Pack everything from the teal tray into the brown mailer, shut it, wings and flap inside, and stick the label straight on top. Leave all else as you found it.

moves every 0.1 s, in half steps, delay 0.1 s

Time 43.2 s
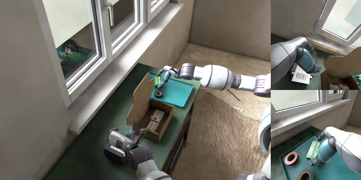C542 R534767565439579497494499600056t521506654i521610655m509554581e682738514 L482738436515556582598499482032t522478653i521406654m508446593e555723287

R504454439500488500500e519492509
R505462416500486500500m500501499e521494505
R507468405500484500500e522498499
R506468403500482500500e519500496
R507470402499482498500e515500494
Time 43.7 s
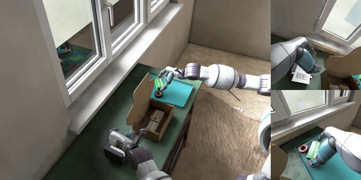C542 R536756544439579491483498598057t521506654i521610655m509556579e686737514 L482738436515556582598499482032t522478653i521406654m508446593e555723287

R506470401497482500500e511502495
R502472401498482501500e503504493
R494478401500482500500e493510490
R481484403500484500500e476514487
R469494404499484498500e464516484
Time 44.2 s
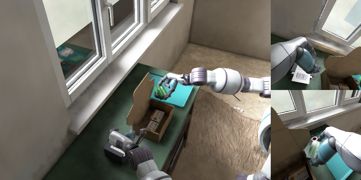C542 R536749517441579481467498594057t521506654i521610655m509556579e688738512 L482738436515556582598499482032t522478653i521406654m508446593e555723287

R461498403497482500500e456520479
R459500404498482501500e454520476
R459504404500484500500e452522473
R459500407500484500500e449518472
R460502408498484501500e452518473
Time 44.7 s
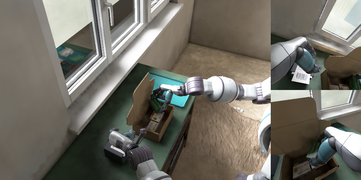C542 R526749493445579474455498589057t521506654i521610655m509556579e676744506 L482738436515556581598499482032t522478653i521406654m508446593e555723287

R463502416498484501500
R474502438500488500500
R484498463500494500500
R493500483
R497500492498498501500
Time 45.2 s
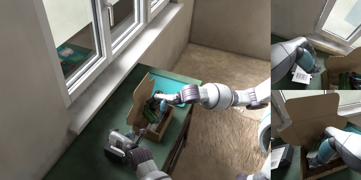C542 R518749474448579467445498584057t522506654i521610655m509556579e665748499 L482738436515556582598499482032t522478653i521406654m508446593e555723287

hold
hold
hold
R500502497500504500500
R502502496500510500500
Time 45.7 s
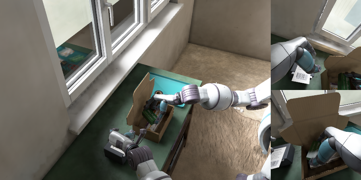C542 R518749473448579467444499583057t522506654i521610655m509556579e665748499 L482738436515556581598499482032t522478653i521406654m508446593e555723287

R500504493500520500500
R499506491500526500500e484522450
R499516488500526500500e486522449
R499526491502524499500e492520450
R501544494502516499500e504514461
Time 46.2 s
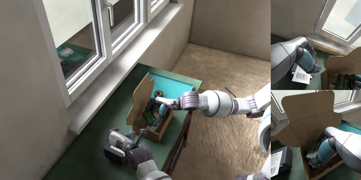C542 R517752472442578477462499592057t522506654i521610655m509556579e663752489 L482739436515556581598499482032t522478653i521406654m508446593e555723287

R500552497500508500500e513508476
R502556499e518506487
R500542500e514504492
R500526500e509502496
R500514500e505502497
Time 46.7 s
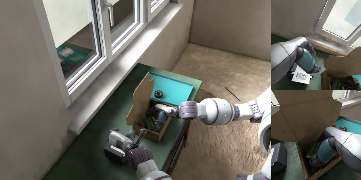C542 R517764471441579480467499594057t522506654i521610655m509556579e665755482 L482738436515556581598499482032t522478653i521406654m508446593e555723287

R500506500e502500499
hold
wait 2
Rt500507500i500493500
R500500500t499500500i499500500
R500498500t500499500i500501500
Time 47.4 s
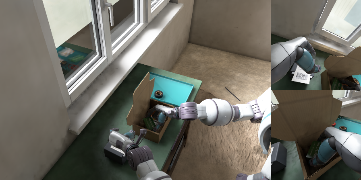C542 R517765471441578480467499594057t522505654i521610655m509556579e666755482 L482738436515556581598499482032t522478653i521406654m508446593e555723287

hold
R499498498t500499500i501500500
R500496500i500501500
R500488503t500495500i500505500m500500501
R499476506t500494500i500506500m500499506
R501460516m500500507
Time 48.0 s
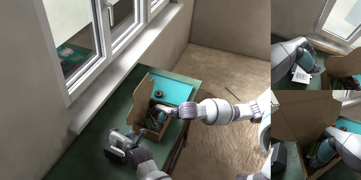C542 R517763471441579480467499594062t522502654i521614655m509556579e666755482 L482738436515556582598499482032t522478653i521406654m508446593e555723287

R506448530t500499500i500501500m500500507e492488530
R517452552500498500500m500500507e508480550
R531466571500496500500m500499506e532476560
R541482583500494500500m500499505e553472565
R546486590500494500500e564464570
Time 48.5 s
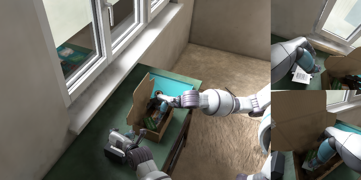C542 R521752482442579480466499594068t522498654i522617655m509555590e668751492 L482739436515556582598499482032t522478653i521406654m508446593e555723287

R548488593500494500500e567458571
R547488594500494500500e567454568
R541494593500494500500e562452564
R530496591500494500500e551452559
R506506589500496500500e526458550
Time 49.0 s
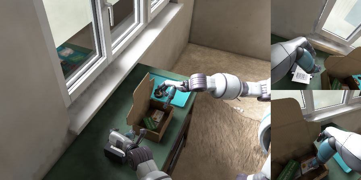C542 R533749506443579477460499592067t522498654i521617655m509554592e685740510 L482738436515556582598499482032t522478653i521406654m508446593e555723287

R480512587500496500500
R458520586500494500500
R446526584500494500500
R443528582500496500500
R443526582501496502500e450482526
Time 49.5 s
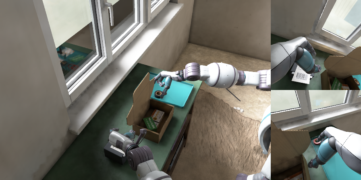C542 R528753530445579473455499589067t522498654i521617655m509554592e684732521 L482739436515556581598499482032t522478653i521406654m508446593e555723287

R445524578501494502500
R448522573
R462520554500498500500
R476512532
R488506514
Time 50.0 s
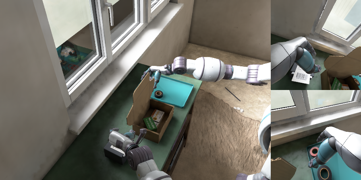C542 R515759549446579471452499588067t522498654i521617655m509554592e671727527 L482738436515556581598499482032t522478653i521406654m508446593e555723287

R495502503
R498502501
hold
hold
hold
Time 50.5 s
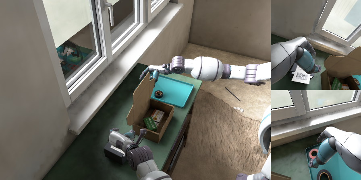C542 R513761552446579471452499587067t522498654i521617655m509554592e669727527 L482738436515556581598499482032t522478653i521406654m508446593e555723287

R499506498i500498500
R496514498t500504500i500495500
R495528496t500507500i500492500
R493536497t500510500i500490500
R492540496t500510500i500495500
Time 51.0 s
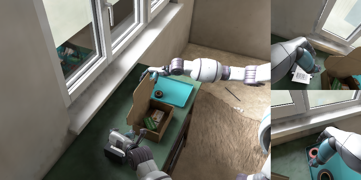C542 R512765552446579471452499587059t522503654i522611655m509554592e668728526 L482738436515556581598499482032t522478653i521406654m508446593e555723287

R491536494t500503500i500495500
R492528496t500502500
R496518498t499498500i500499500
Rt500504500i500496500m500500499
Rt500510500i501490500m500500497
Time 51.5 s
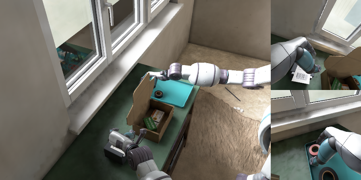C542 R510772551446579471451499587050t522509654i522605655m509554592e666731523 L482738436515556581598499482032t522478653i521406654m508446593e555723287

Rt500516499i501484499m500499496
Rt499500500i500503500m500500502
Rt498494499
Rt498490499i499511500
Rt498493499i499504500
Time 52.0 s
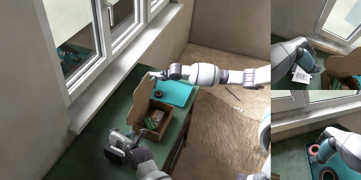C542 R510772551446579471452499588044t522514653i522603655m509554593e666731522 L482738436515556582598499482032t522478653i521406654m508446593e555723287

Rt499501500i500498500
Rt500508500i500493500
Rt500512501i500490500
Rt500513500i501489500
Rt499511500i501490500
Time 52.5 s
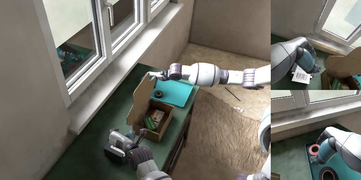C542 R510772551446579471452499587036t522519653i521597655m509554593e666731522 L482738436515556582598499482032t522478653i521406654m508446593e555723287

Rt499502500i500497500m500500499
Rt499505499i500494499m500500496
Rt500509498i501490498
Rm500500496
Rt500513498i502488498m500500496
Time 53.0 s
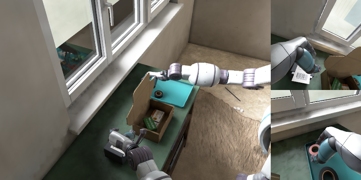C542 R510772551446579471452499588031t522522653i522592654m509554590e666731522 L482738436515556582598499482032t522478653i521406654m508446593e555723287

Rm500500496
Ri501489499m500500496
Rm500500496
R498498501
R500488500500498500500m500500496e502490510
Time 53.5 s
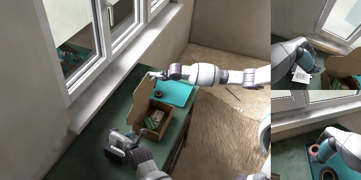C542 R510772551446579471452499588031t522522653i522592655m509554584e666731522 L482738436515556582598499482032t522478653i521406654m508446593e555723287

R503472498e507486517
R515456487500494500500e522480521
R532450473500488500500m500501498
R551448457500480500500
R566458441500472500500
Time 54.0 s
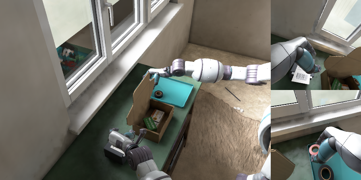C542 R515762547448579468446498584031t522522653i522592655m509555580e670727527 L482738436515556582598499482032t522478653i521406654m508446593e555723287

R573462434498468501500
R574464431497468500500e575438545
R573464430497466500500
R564466428497466500500
R538476422497464500500
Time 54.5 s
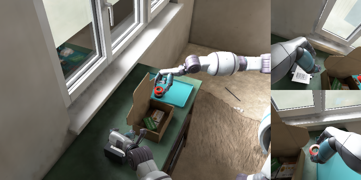C542 R532753529458580457427498568031t522522653i522592655m509555579e690714536 L482738436515556582598499482032t522478653i521406654m508446593e555723287

R512486416497462500500
R485496408499460498500
R465500405499460498500
R459504407497462500500
R462502414497464500500
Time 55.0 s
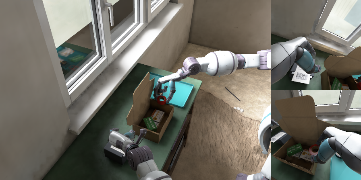C542 R535751505476580445408499540031t522522653i522592655m509555579e686710540 L482738436515556581598499482032t522478653i521406654m508446593e555723287

R473502433499474498500
R483500458500484500500
R491500480498492501500
R497500492498496501500
R499500498
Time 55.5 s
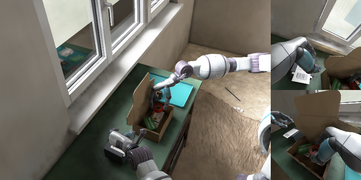C542 R529751490488579441402500520031t522522653i522592655m509555579e673714538 L482738436515556581598499482032t522478653i521406654m508446593e555723287

hold
hold
hold
R500512500
R500526500
R500546500e500510493
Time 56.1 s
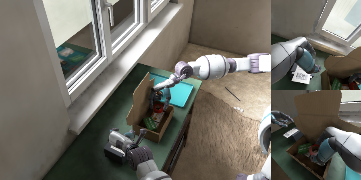C542 R528753490488579440402500519031t522522653i522592655m509555579e673714538 L482738436515556582598499482032t522478653i521406654m508446593e555723287

R500558500e500512490
R500558500
R500548500
R500530500
R500514500
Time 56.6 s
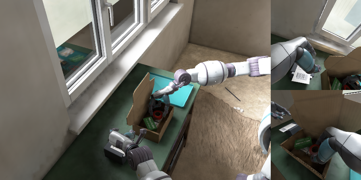C542 R528766490488579440402500519031t522522653i522592655m509555579e673718535 L482738436515556581598499482032t522478653i521406654m508446593e555723287

hold
hold
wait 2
Rt501506499i501494499
R500500500t499500500i500500501
R500498500t500499500i500501500
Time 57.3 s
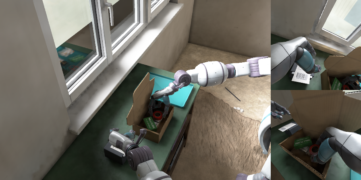C542 R528767490488579440402499519031t522522653i522592655m509555579e673718535 L482738436515556582598499482032t522478653i521406654m508446593e555723287

hold
R500498500t500499500i500501499
R500496500t500499500
R500486500t500495500i500505500m500500501
R504472502t500492500i500509500m500499507
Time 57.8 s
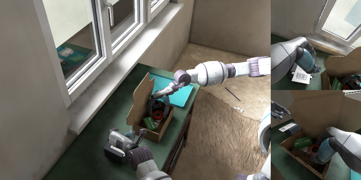C542 R528766490488579440402500519034t522520653i522594654m509555579e673718535 L482738436515556582598499482032t522478653i521406654m508446593e555723287

R509452509500504500500t500490500i500511500m500498509
R514440520502508499500t500489500i500511500m500499509
R526440540502518499500t500491500i500509500m500500507
R536450562502526499500t500495500m500501505
R541468576502532499500t499498500
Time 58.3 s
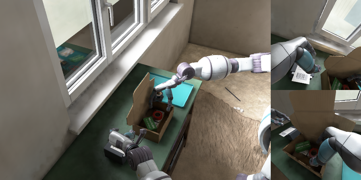C542 R531754495484580442404500527054t522507653i522608655m509554589e679713539 L482738436515556582598499482032t522478653i521406654m508446593e555723287

R540484585502534499500
R538504588502534499500
R533520592502534499500
R517532591502534499500
R500536590503534498500
